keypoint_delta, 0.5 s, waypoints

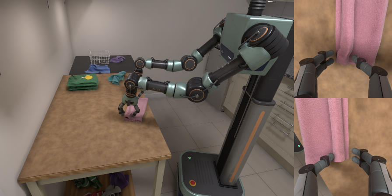R -61 597 1056, -15 98 -15, -99 -13 11, 44, tips 0 -31 146, 12 30 147, -12 30 146. L -80 597 835, -11 98 17, 98 13 -12, 45, tips 0 31 145, 12 -30 147, -12 -31 146. Base. Camera 632, 3 50 87, 100 -5 0

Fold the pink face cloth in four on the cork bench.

R493497500490503502483494503t500500500i500500500m500500500 L493498501483500502493495501t500501500i500501500m500501500 B500500500
